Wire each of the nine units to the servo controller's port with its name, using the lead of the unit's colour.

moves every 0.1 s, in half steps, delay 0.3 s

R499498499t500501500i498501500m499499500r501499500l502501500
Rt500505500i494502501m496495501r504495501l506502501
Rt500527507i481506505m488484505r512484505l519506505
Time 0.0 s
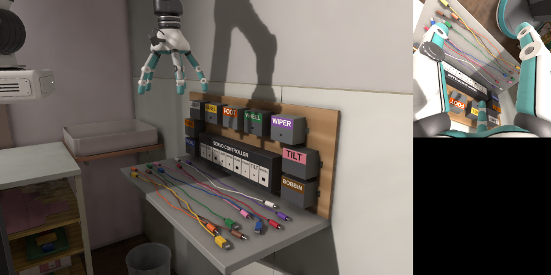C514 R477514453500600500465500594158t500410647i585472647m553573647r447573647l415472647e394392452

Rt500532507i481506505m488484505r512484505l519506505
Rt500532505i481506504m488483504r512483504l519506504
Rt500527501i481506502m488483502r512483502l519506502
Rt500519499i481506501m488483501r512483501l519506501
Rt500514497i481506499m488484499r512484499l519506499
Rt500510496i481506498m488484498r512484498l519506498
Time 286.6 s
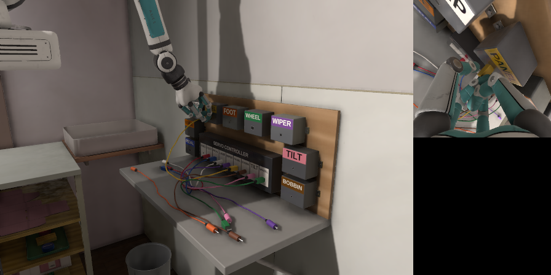C514 R497546524550581531552500415023t500479646i480506598m505518647r492517646l509503629e435402473

hold
R500498497
R495488488500504500500
R488474475500510500500
R476474456497522500500
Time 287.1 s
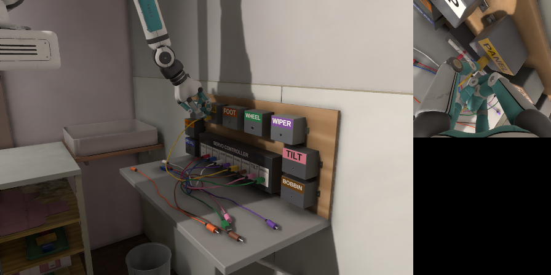C514 R496543521551581530551500414018t500480646i480506598m509514646r492512647l510503629e434400472

R465484438497532500500
R458494427497536500500
R455500424496538498500
R457508423494538500500
R461510422496538498500
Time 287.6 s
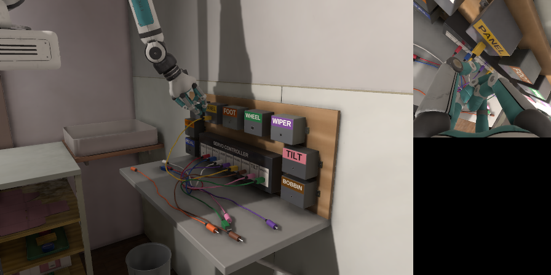C514 R490539511555581519534499406018t500480646i480506598m509513646r492512647l510503629e428393470

R470516419496540498500
R478520420494540500500
R489526420494538500500
R499530419496538498500
R509534421496538498500
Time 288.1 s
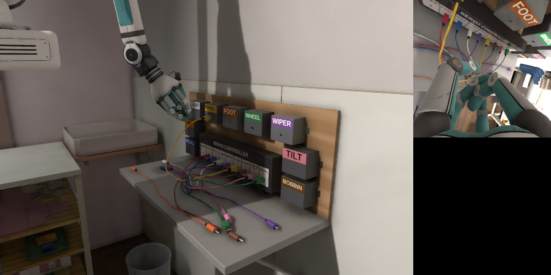C514 R481541492558581498502495400018t500480646i480506598m509513646r492512647l510503629e426393471

R519534426497538500500
R526536428497538500500
R531538431494538500500
R536540432494538500500
R541540435496538498500
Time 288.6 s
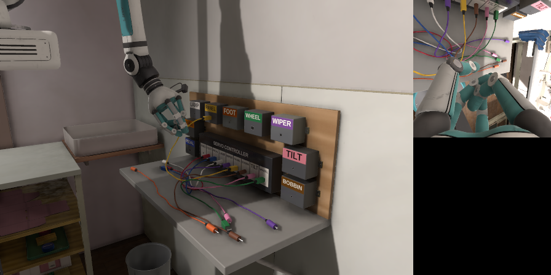C514 R482551469552580472464491407018t500480646i480506598m509513646r492512647l509503629e436401472

R542542437496538498500
R541544438496538498500
R539548442497536500500
R539552445497536500500
R536556448496538498500
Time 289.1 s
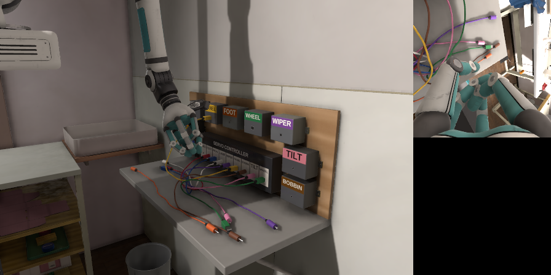C514 R492562451539578452433488427018t500480646i480506598m509513646r492512647l509503629e451415467

R532562452496538498500
R526562463496534498500
R520560471496530498500
R514552482499522499500
R506544489500512500500
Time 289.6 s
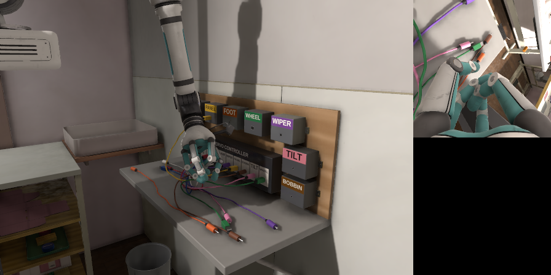C514 R501578437519576438412486455018t500480646i480506598m509513646r492512647l509503629e463435461

R503532494500506500500
R500522497
R499510499
R499502499501498499500
hold
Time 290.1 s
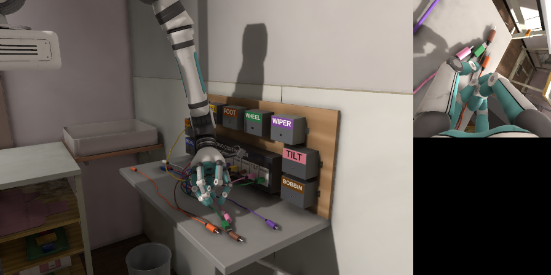C514 R504590433510575435406485469018t500480646i480506598m509513646r492512647l510503629e466448459

hold
R502498490504492510500
R506498483510482520500
R508500479513480526500
R508504482513480526500
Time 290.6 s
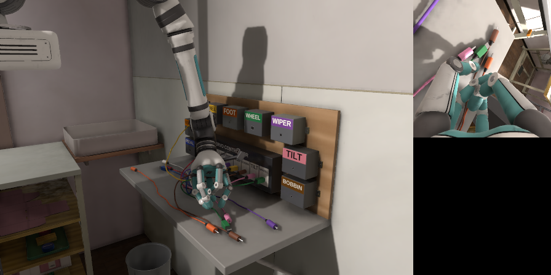C514 R504591433510576436407485467018t500480646i480506598m509513646r492512647l509503629e466447458

R508508485512480525500
R505510487510480523500
R502514490508486517500
R503518494505494509500
R510516499503498503500
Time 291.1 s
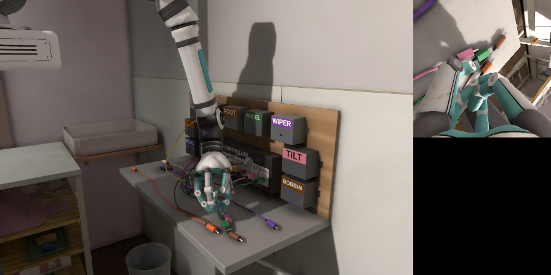C514 R506593429503584446420469448018t500480646i480506598m509513646r492512647l510503629e469445450

R515510502
R522506504
R525504504t500499501
R525502504
R521502502t500495503
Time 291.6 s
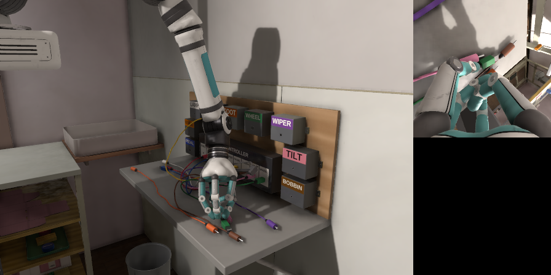C514 R508597429500586449425466444017t500482645i480506598m509513646r492512647l509503629e470450449

Rt500493504
R501502499t500491504
Rt500492503
Rt500493500
Rt500495498
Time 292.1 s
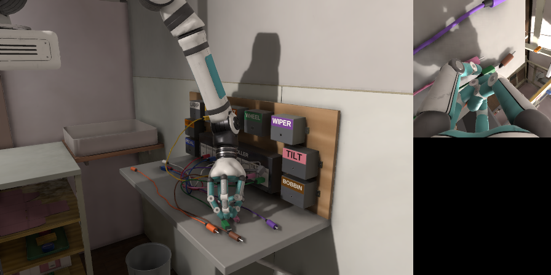C514 R513597430500586449425466443015t500485644i480506598m509513646r492512647l509503629e470452448

R496498498t500495498
R492484500499500496500t500500496
R484472501496500487500t500504497
R473472503493502477500t500504501
R464480505491504470500t500504501
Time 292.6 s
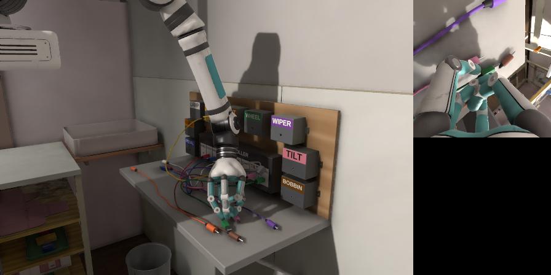C514 R513597430501586449424467443018t500480641i480506598m509513646r492512647l509503629e470450449

R462490505490504466500t500502501
R464496505492502467500t500501500
R470500506494502473500t500500501
R477500505497502479500t500499502
hold
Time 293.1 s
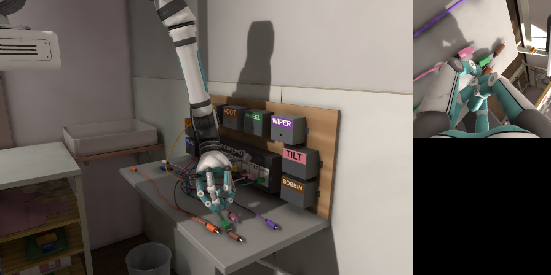C514 R506592431520579442417482447014t500486640i480506598m509513646r492512647l510503629e466444457

Rt500498502
Rt500498502
Rt500498502
Rt500498502
hold
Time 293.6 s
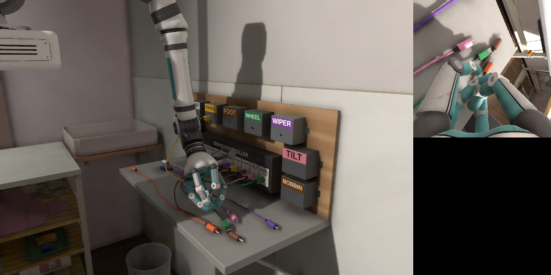C514 R503592432529575440415491448015t500485643i480506598m509513646r492512647l510503629e465445460

hold
hold
R497500497t500499500
Rt500498501
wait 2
R509504489501500501500t500501500
R521508478504500504500t500501500
R528512472507500505500t500501500
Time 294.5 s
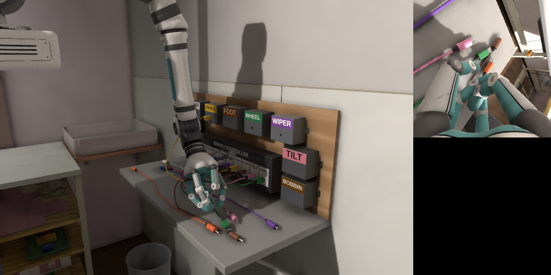C514 R503592432529575440415491448018t500480646i480506598m509513646r492512647l509503629e465445460

R528516469507500505500t500499500
R521522475507500505500
R515522484
R509520492
R502514496
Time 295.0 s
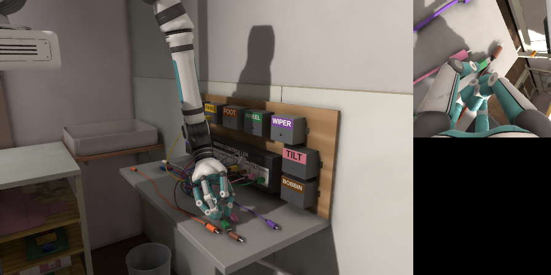C514 R509596426526579444415490448018t500481646i480506598m509513646r492512647l510503629e468447453

R500506497
R499502499
hold
R499502499501500501500m499499501r499499500
hold
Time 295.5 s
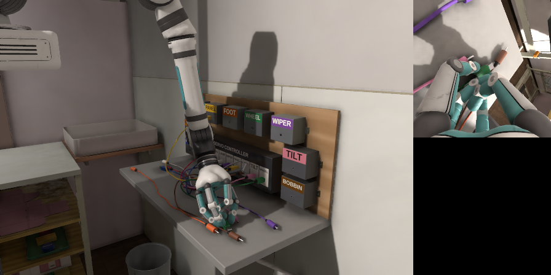C514 R510599425525579444415490448018t500480646i480506598m510513646r492512647l510503629e469452451

Rm497498500r498499500
Rr497499500
Rr496500501
Rr495500501
Rt500505501m498498500r498501501
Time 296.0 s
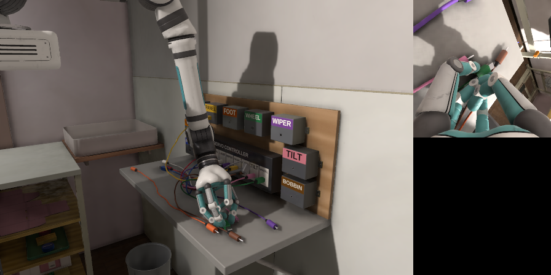C514 R510600425525580445415490448017t500480646i480506598m509513647r492511646l509503629e469452451

Rr505493496
Rt500505500r505493495
Rt500507498
Rt500508498m498498499r503495496
Rr503495497
Rm498497499
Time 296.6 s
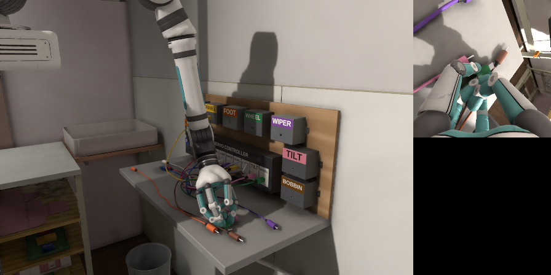C514 R510600425525580445415490448013t500483648i480506598m509513648r493509645l509503629e469452451

Rt500506498
Rr503493496
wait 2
R496500496
R496496496
R497494497
R499490499
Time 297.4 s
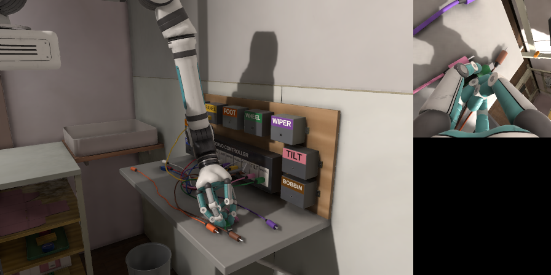C514 R511599425525580445415490448013t500485649i480506598m509513649r493510646l509503629e469451451

Rm498497499
hold
hold
R499502499
R499506499m498498499
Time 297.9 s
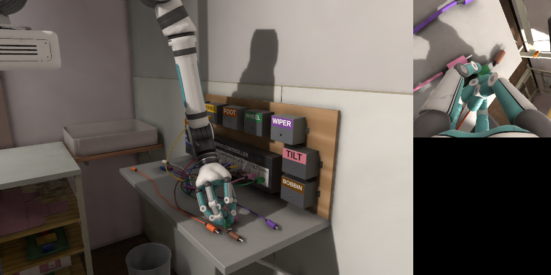C514 R510598425525580445415490448013t500484649i480506598m509513649r493510646l509503629e469450451

R499506499
hold
R499502499
hold
hold
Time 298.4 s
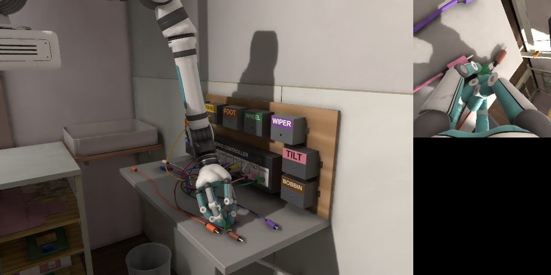C514 R510599425525580445415490448013t500484649i480506598m508513649r493510646l510503629e469451451

Rt500513493r503496498
Rr505493495
Rt500513494m498497499
Rt500511495m497496499r504491494
hold
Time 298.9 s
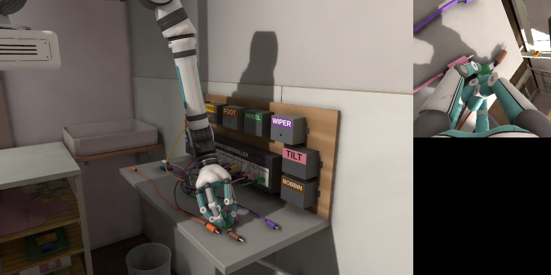C514 R510599425525580445415490448013t500485649i480506598m508514649r493510646l510503629e469451451

Rr504490494
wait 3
R497500497
R497498497
R499494496
R500492497
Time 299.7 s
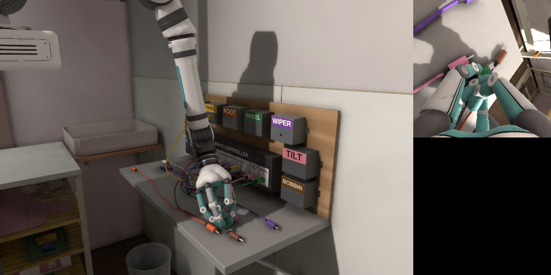C514 R510599425525579445415490448013t500487649i480506598m508514650r493512646l509503629e469451451

R499494499
hold
Rm497497499
hold
R500494500
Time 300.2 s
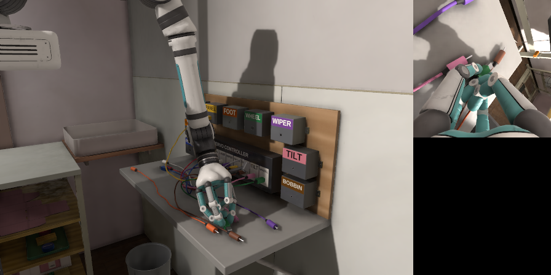C514 R510598425525580445415490448013t500487649i480506598m508515650r493512646l509503629e469450450

R506476503500494500500m498497499
R510458508500488500500
R509450510501478499500
R509448510501468499500
R511448512501462501500
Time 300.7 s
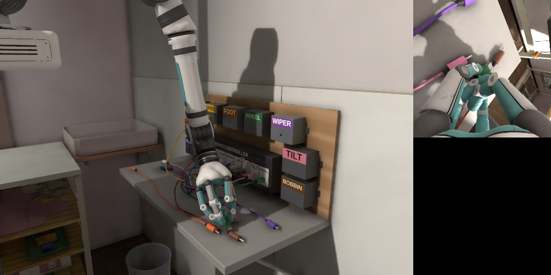C514 R511595425526580446417490445013t500487649i480506598m508515651r493512646l510503629e469446451

R509448513501462501500
R508450515501462499500
R508450517501462499500
R508450520500462500500
R506450522501462501500
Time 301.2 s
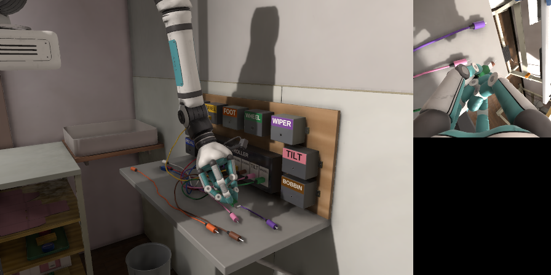C514 R515583429540580456435491424013t500487649i480506598m508515651r493512646l510503629e467433449

R505452523503462500500
R503454524501462499500
R503456527501462499500
R501458531503462500500
R497460532503462500500
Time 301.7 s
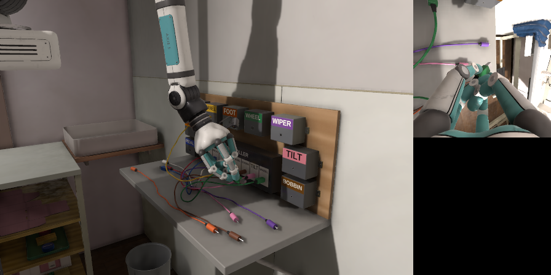C514 R517568436554581476469492405013t500487649i480506598m508515651r493512646l510503629e462417445

R496462534501460501500
R496464537500460500500
R495466539501462499500
R495468542503462500500
R498470542503462500500
